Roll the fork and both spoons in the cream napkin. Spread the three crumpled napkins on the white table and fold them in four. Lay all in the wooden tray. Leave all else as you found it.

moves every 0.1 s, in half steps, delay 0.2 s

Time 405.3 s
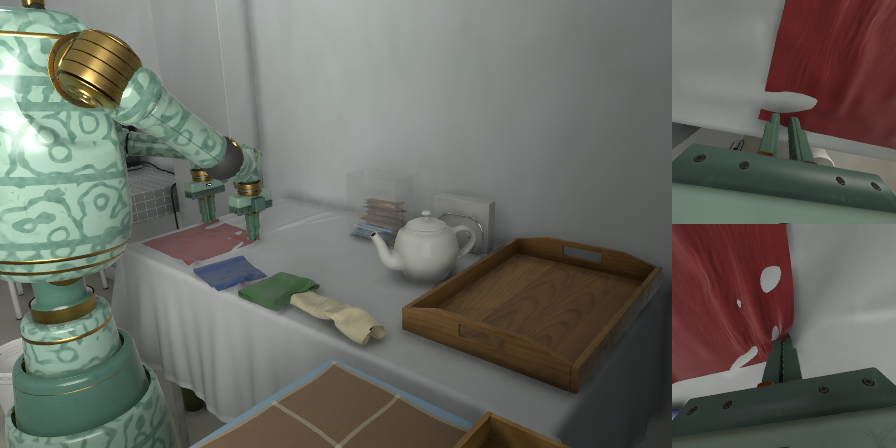C518 R437625599500600501571499570002e435554528 L395624638500600500431500428014e327552621

L510498507499500501510
L506500506
L506500503
L503506503
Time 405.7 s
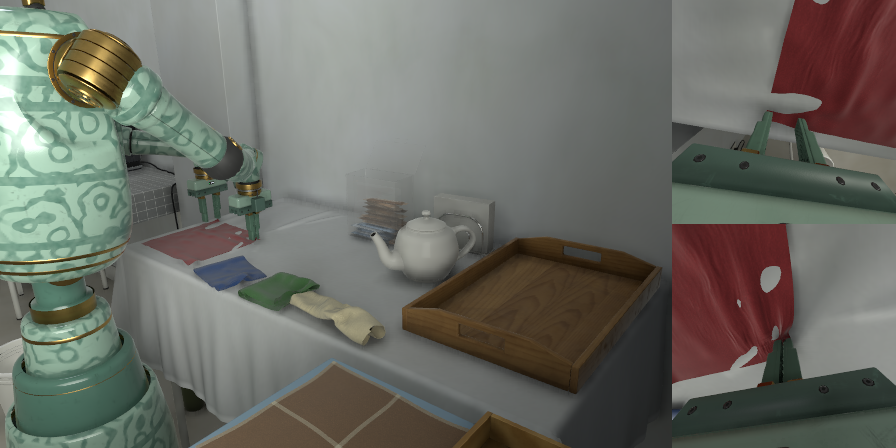C518 R437625599500600501571499570002e435554528 L397623640499600499431499428033e329552621

L501510501
L500514500
L500514500
L499508499
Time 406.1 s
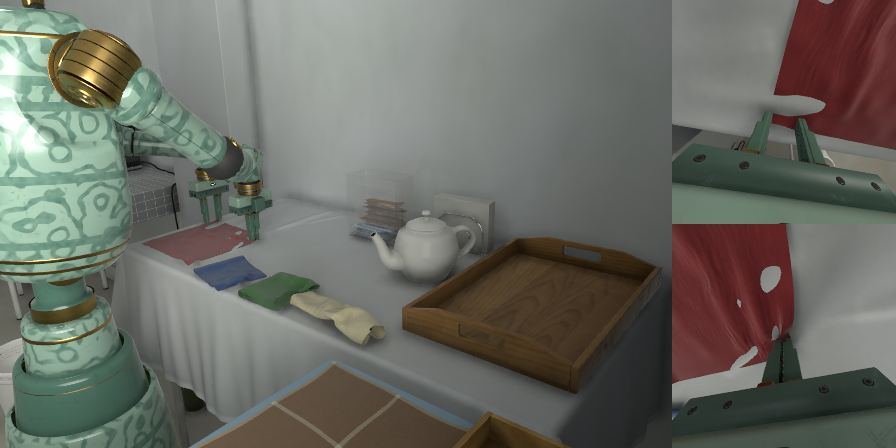C518 R437625599500600501571499570002e435554528 L398625640499600499431499428033e331552621

hold
hold
L500502500500500500495
hold
